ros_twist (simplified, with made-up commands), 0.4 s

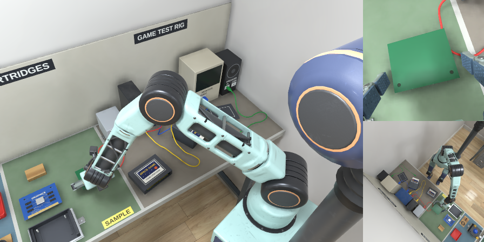R 579 254 29, 54 -13 -83, -22 -98 1, 130. Base. Camera -37 451 965, 46 -50 -73, -71 -70 3

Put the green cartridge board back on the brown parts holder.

twist: {linear: {x: -0.029, y: 0.009, z: 0.001}, angular: {x: -0.14, y: -0.67, z: 0.00}}
gripper: {position: 0.130}
cmd_vel: {linear: {x: 0.000, y: 0.000}, angular: {z: 0.000}}
